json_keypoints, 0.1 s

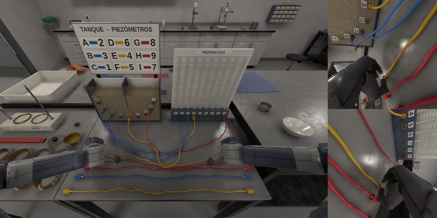R 457 -360 15, -4 -63 -78, 99 8 -11, 6, tips 18 32 107, 18 62 108, 6 43 74, -10 40 66, -21 40 59. L 463 376 13, -2 62 -78, -100 -3 0, 7, tips 18 -31 106, 18 -62 108, 7 -43 74, -10 -40 66, -21 -40 59. Base. Head 0 41. Camera 118 0 621, 75 0 -66, 0 -100 0
{"right": {"points": [461.0, -285.0, 108.6, 443.9, -361.4, 16.8, 469.4, -359.3, 13.9], "thumb": [17.5, 31.9, 106.8], "index": [18.1, 62.3, 107.9], "middle": [6.2, 43.1, 74.3], "ring": [-9.7, 40.0, 65.7], "little": [-21.4, 39.6, 59.2]}, "left": {"points": [465.3, 301.5, 107.2, 449.9, 375.7, 13.2, 476.4, 376.4, 13.2], "thumb": [17.5, -31.2, 106.2], "index": [17.8, -62.5, 107.7], "middle": [6.6, -43.0, 74.2], "ring": [-10.1, -40.4, 66.1], "little": [-21.2, -39.5, 58.9]}, "base": [0.0, 0.0, 0.000], "head": [0.000, 0.720]}

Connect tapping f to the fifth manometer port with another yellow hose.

{"right": {"points": [457.0, -285.3, 102.8, 444.7, -363.2, 11.5, 469.7, -358.5, 7.7], "thumb": [17.3, 32.3, 106.2], "index": [18.1, 61.6, 107.7], "middle": [6.1, 43.2, 74.4], "ring": [-9.7, 39.9, 65.7], "little": [-21.2, 39.6, 59.2]}, "left": {"points": [464.9, 301.4, 101.9, 449.4, 375.7, 8.0, 476.3, 376.4, 7.9], "thumb": [17.6, -31.0, 106.2], "index": [17.7, -62.2, 107.6], "middle": [6.6, -43.1, 74.5], "ring": [-10.2, -40.5, 66.1], "little": [-21.6, -39.6, 58.3]}, "head": [-0.003, 0.719]}
